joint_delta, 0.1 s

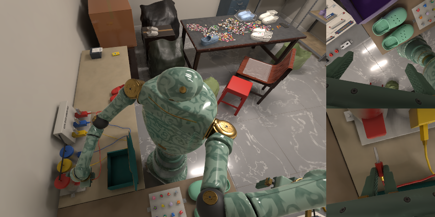R joints 47 31 -52 69 75 -100 104, 528 -294 890, 8 -10 -99, -71 -70 1, 13. L joints 110 5 59 123 12 130 -3, 149 502 1306, 0 0 -100, 0 -100 0, 110. Torso joints 448. Base. Camera 421 176 1943, -48 -30 -82, -55 84 1

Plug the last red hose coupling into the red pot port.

R494487496479481525482487 B500500500
